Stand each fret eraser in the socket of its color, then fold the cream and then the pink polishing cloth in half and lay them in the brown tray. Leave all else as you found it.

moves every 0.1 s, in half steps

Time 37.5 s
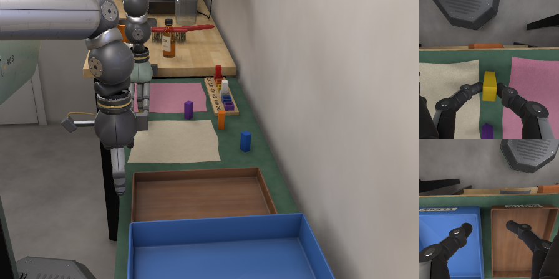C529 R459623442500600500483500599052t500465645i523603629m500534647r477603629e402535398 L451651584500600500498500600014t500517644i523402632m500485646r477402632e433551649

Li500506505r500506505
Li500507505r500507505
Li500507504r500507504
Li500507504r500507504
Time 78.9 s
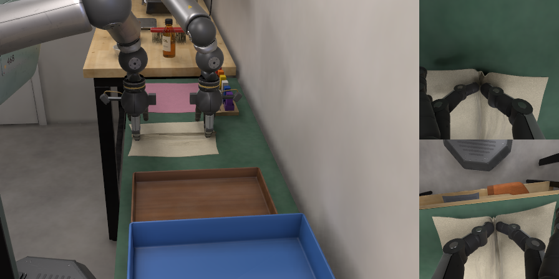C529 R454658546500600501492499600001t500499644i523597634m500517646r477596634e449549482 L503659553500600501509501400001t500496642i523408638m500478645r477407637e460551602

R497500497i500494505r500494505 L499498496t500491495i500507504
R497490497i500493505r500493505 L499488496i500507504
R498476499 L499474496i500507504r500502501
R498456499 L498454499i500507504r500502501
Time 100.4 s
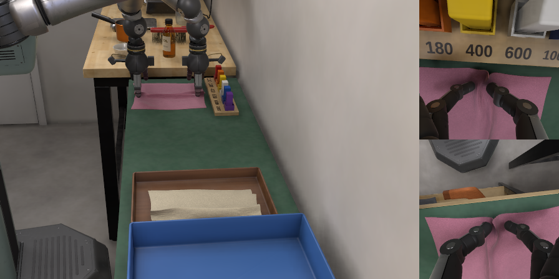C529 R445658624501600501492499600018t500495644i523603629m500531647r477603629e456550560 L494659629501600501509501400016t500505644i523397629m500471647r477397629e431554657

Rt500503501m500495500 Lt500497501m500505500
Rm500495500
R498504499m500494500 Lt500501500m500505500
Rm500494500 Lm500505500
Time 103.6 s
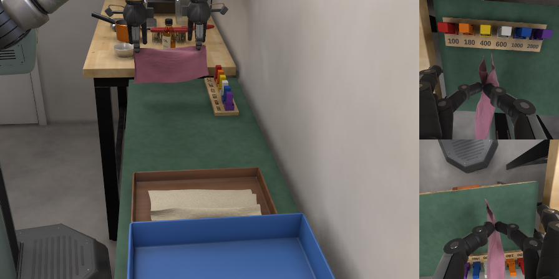C529 R445617623501600501492499600000t500499644i523578645m500516646r477578645e449527552 L494617629500600501510501400000t500500643i523423645m500483645r477413641e424531655

hold
hold
L498500499
hold
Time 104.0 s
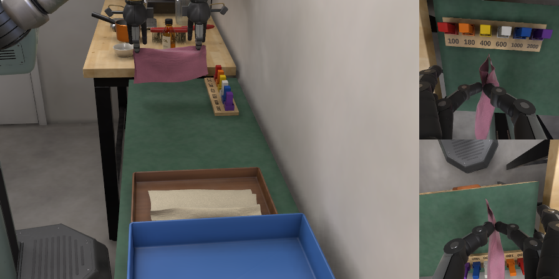C529 R445617623501600501492499600000t500499644i523578645m500516646r477578645e449527552 L494617629500600501510501400000t500500643i523423645m500483645r477413641e424531655

hold
hold
hold
B501498498
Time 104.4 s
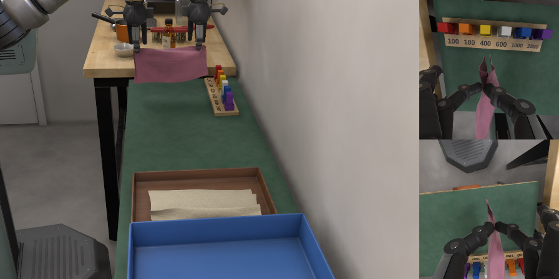C529 R445617623501600501492499600000t500499644i523578645m500516646r477578645e449527552 L494617629500600501509501400000t500500643i523422645m500483645r477413641e424531655

B502490491
L497500497 B504480481
B506469471
R502498487 B508459462
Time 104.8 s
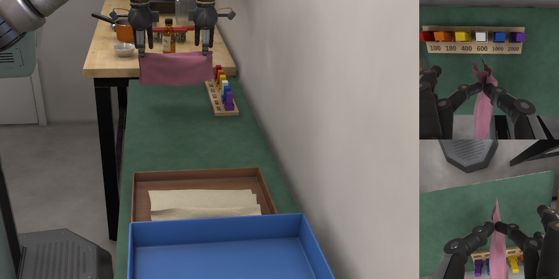C529 R453617609501600500499500600000t500499644i523578645m500516646r477578645e452527539 L502617611501600500503500400000t500500643i523422645m500483645r477413641e431531643

B509450454
B509444449
L496496499 B510439444
B510436440
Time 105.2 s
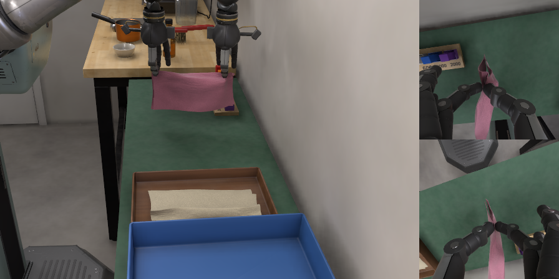C529 R467618568501600500514500599000t500499644i523578645m500516646r477578645e454527502 L516617561500600501487501401000t500500643i523422645m500483645r477413641e450531608

B510434437
B510435438
B511436440
B510440444
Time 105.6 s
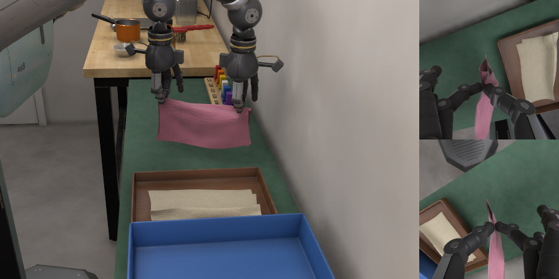C529 R474618518501600501533499595000t500499644i523578645m500516646r477578645e450527457 L521617504501600501469501405000t500500643i523422645m500483645r477413641e465531562

B509444448
B508453456
B507461462
B506471471
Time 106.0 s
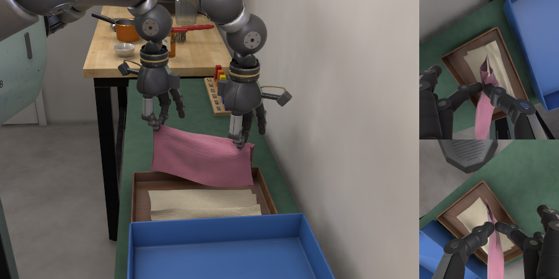C529 R473617484501600501544499590000t500499644i523578645m500516646r477578645e441527424 L518617463501600501457502410000t500500643i523422645m500483645r477413641e471531526

B504481481
B502491492
hold
hold
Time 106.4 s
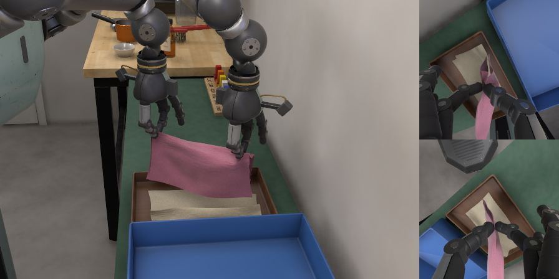C529 R473617479501600500546499589000t500499644i523578645m500516646r477578645e438527416 L517617457501600501455501411000t500500643i523422645m500483645r477413641e472531517

hold
hold
hold
hold
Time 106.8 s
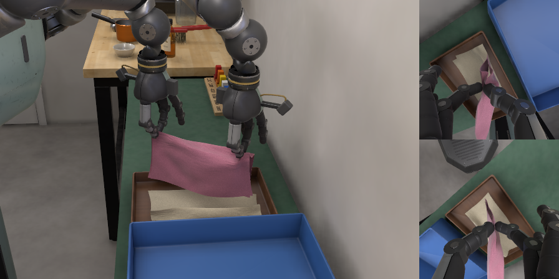C529 R473618479501600500546499589000t500499644i523578645m500516646r477578645e438527416 L517617457501600501455501411000t500500643i523422645m500483645r477413641e472531517

hold
hold
hold
hold
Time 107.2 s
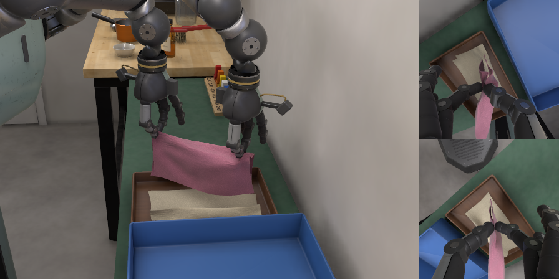C529 R473617479501600500546499589000t500499644i523578645m500516646r477578645e438527416 L517617457501600501455501411000t500500643i523422645m500483645r477413641e472531517

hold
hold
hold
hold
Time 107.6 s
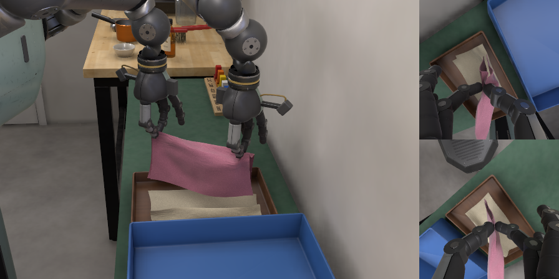C529 R473617479501600500546499589000t500499644i523578645m500516646r477578645e438527416 L517617457501600501455501411000t500500643i523422645m500483645r477413641e471531517

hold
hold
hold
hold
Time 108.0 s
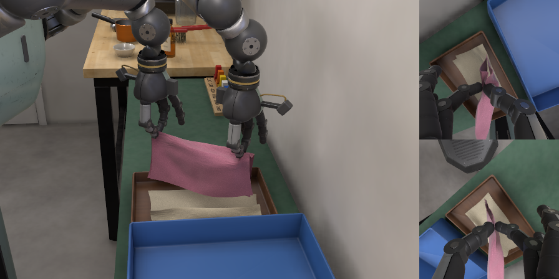C529 R473617479501600500546499589000t500499644i523578645m500516646r477578645e438527416 L517617457501600501455501411000t500500643i523422645m500483645r477413641e471531517

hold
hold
R496498507500484500500e495490510 L500498521500490500500
R496498514500466500500 L503498545500478500500
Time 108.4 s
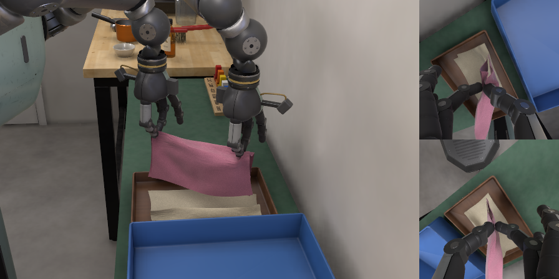C529 R473617480501600500539499592000t500499644i523578645m500516646r477578645e438526417 L518617460501600501459501409000t500500643i523422645m500483645r477413641e472531518

R494500523500446500500 L505496574498466501500
R494506529500434500500e499488532 L507496592498458501500e513490580
R495524526500438500500 L510496603500452500500e507486586
R495544518500454500500 L509500600500452500500e506496582
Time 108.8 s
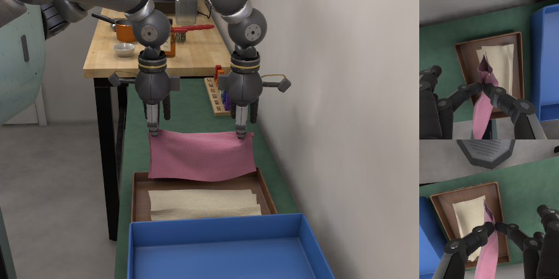C529 R472621485500600500496500600000t500499644i523578645m500516646r477578645e437524422 L520617480501600500490500400000t500500643i523422645m500483645r477413641e474529536

R498556499500474500500 L507518586499456502500e509514572
R500554479 L507538565501466502500
R502546464 L504554528502480499500
R502536458502500499500 L501560489
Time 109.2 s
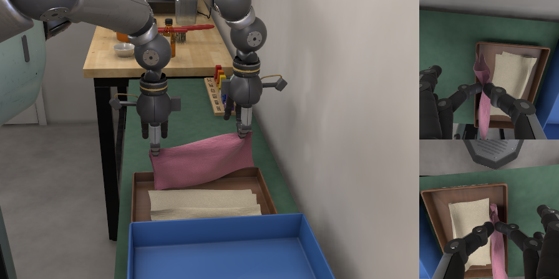C529 R473632481500600500489500599000t500499644i523578645m500516646r477578645e440529421 L522626490500600500511500401000t500500643i523422645m500483645r477413641e476533548

R501532454 L500556465
R499532456 L501546454
R501532460 L502540451
R501532462 L502540451
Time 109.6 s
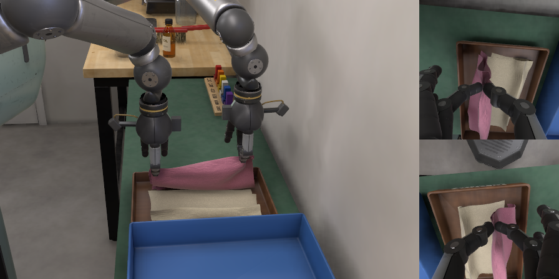C529 R474640472500600501489499599000t500499644i523578645m500516646r477578645e441533414 L523637481500600501511501401000t500500643i523422645m500483645r477413641e480540540

R503530461 L503538453
R502530464 L503536455
R502530464 L503534455
R500528465e501512483 L501534456
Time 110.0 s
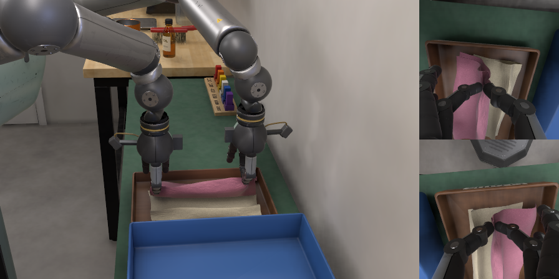C529 R475647464500600501489499599000t500499644i523578645m500516646r477578645e442537409 L524645471500600501511501401000t500500643i523422645m500483645r477413641e481546529

R502528464 L500536458
R500528466 L501534460
R502526470 L502530464
R501520477 L502524470
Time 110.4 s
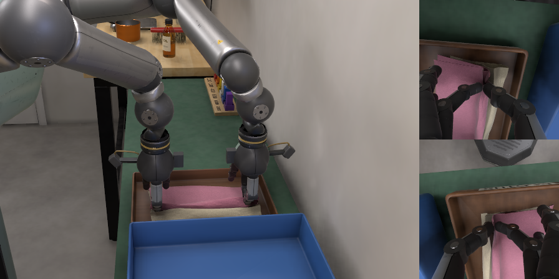C529 R476653457500600501489499599000t500499644i523578645m500516646r477578645e442540404 L525652462500600501511501401000t500500643i523422645m500483645r477413641e480552519

R498510488 L499514484
R497502497
R498498501
hold
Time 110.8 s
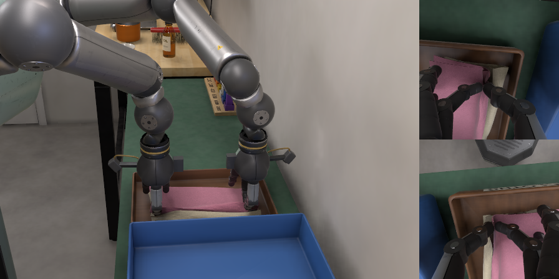C529 R476654456500600501489499599000t500499644i523578645m500516646r477578645e442541403 L525654461500600500511500401000t500500643i523422645m500483645r477413641e480554517

hold
hold
L498498501
hold
R501498502 L499498502
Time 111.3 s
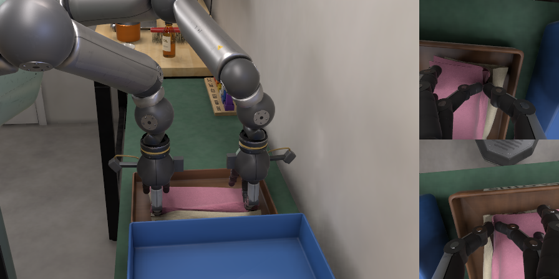C529 R476654456500600501489499599000t500499644i523578645m500516646r477578645e442541403 L525654461500600500511500401000t500500643i523422645m500483645r477413641e480554517

hold
R498498501 L498498501
hold
Rt500512493i500502499m500479491r500502499 Lt500491495i500498499m500518493r500499499
Rt500499497i500511494m500488495r500511494 L498496501t500503499i500488494m500510497r500493495
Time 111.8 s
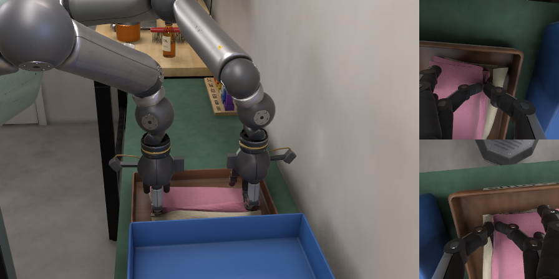C529 R476654456500600501489499599000t500499644i523579644m500516646r477579644e442541403 L525654461500600500511500401000t500500643i523421645m500483645r477413641e480554517

R498496501t500485500i500518490m500499499r500518490 Lt500516502i500482490m500501501r500491494
Rt500481501i500517489m500504501r500517489 Lt500520502m500497502r500490493
Rt500481501i500513491r500513491 Lt500519502i500487491r500492493
Rt500489501i500509493r500509493 L496498501t500510501i500491492r500494495
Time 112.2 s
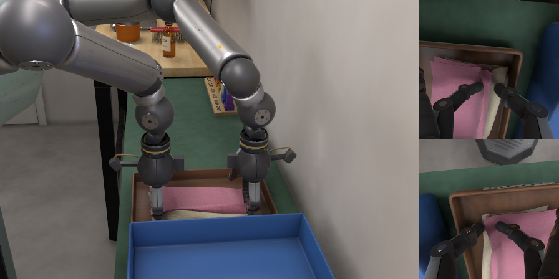C529 R476653456500600501489499599016t500483645i523597634m500517646r477597634e442541403 L525653461500600500511500401017t500517645i523404635m500482646r477402634e480554516

Rt500496500
hold
Lr500497497
R498488501t500497500m500503500 L496486501t500503500m500497500
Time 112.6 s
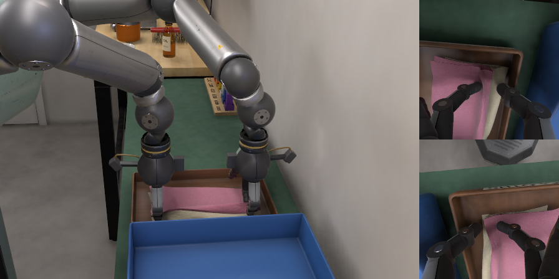C529 R476653456500600501489499599022t500479645i523602630m500519647r477602630e442541403 L525653461500600500511500401022t500521645i523398629m500481647r477399631e480554517

R496466499t500493500m500507500 L496464501t500507500m500493500r500498498
R491442498t500490500m500510500 L492440500t500510500m500490500r500496497
R485422498t500489500m500511500e473450493 L484422501t500511500m500489500
R477412499t500488500m500511500 L475410499t500512500m500488500r500498498
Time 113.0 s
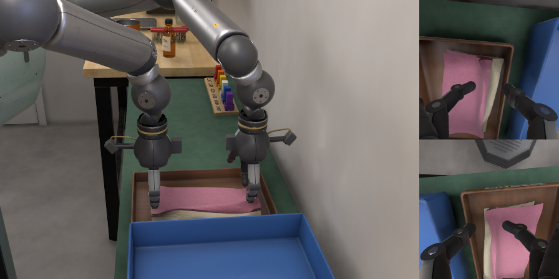C529 R474640455500600501489499599043t500469645i523602630m500530647r477602630e438533402 L523640461501600500511500401043t500531645i523398629m500470647r477397629e479547518

R468408497t500488500m500512500 L466406498t500512500m500488500
R463412494t500488500m500512500 L461412495t500513500m500488500
R463416494498500501500t500487500m500512500 L459416496t500513500m500488500e478446504
R465430496t500490500m500509500 L463430496t500510500m500491500e478452502
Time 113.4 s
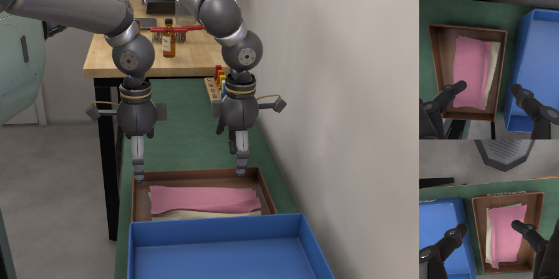C529 R466621455500600500489500599071t500455645i523602630m500544647r477602630e429522397 L515621460501600500511500401071t500545645i523398629m500456647r477397629e475535522

R472446498t500493500 L470446498e479462500
R483466499 L481466499e486478496
R492484500 Le492490494
hold
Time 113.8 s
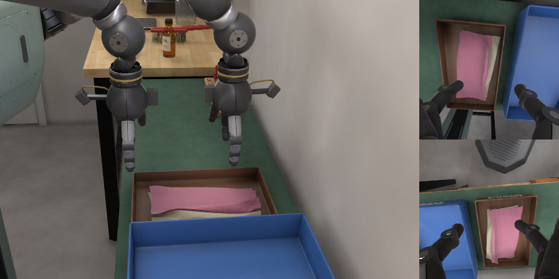C529 R463615454500600500489500599079t500451645i523602630m500547647r477602630e424518396 L512615460501600501511500401079t500549645i523398629m500452647r477397629e472528522

hold
hold
hold
hold
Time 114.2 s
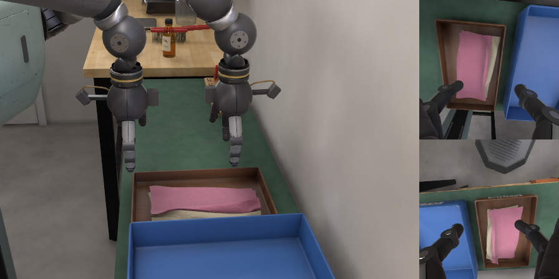C529 R463615454500600500489500599079t500451645i523602630m500547647r477602630e424518396 L512615460501600501511501401079t500549645i523398629m500452647r477397629e472528522

R496498501 L496498501
L496498501
hold
hold
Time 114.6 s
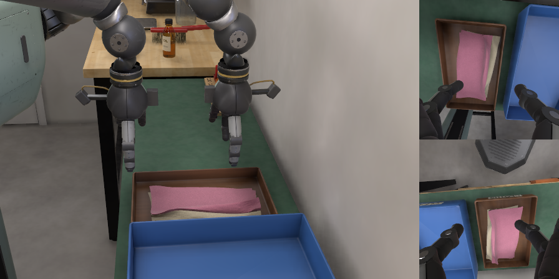C529 R463615454500600500489500599079t500451645i523602630m500547647r477602630e424518396 L512615460501600501511501401079t500549645i523398629m500452647r477397629e472528522

hold
hold
hold
hold
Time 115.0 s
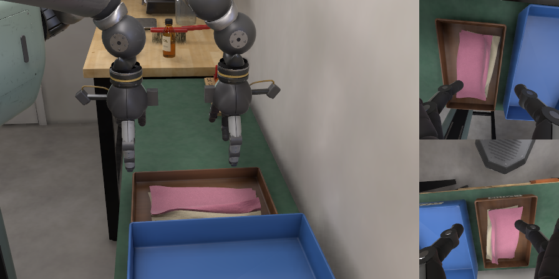C529 R463615454500600500489500599079t500451645i523602630m500547647r477602630e424518396 L512615460501600501511501401079t500549645i523398629m500452647r477397629e472528522

done
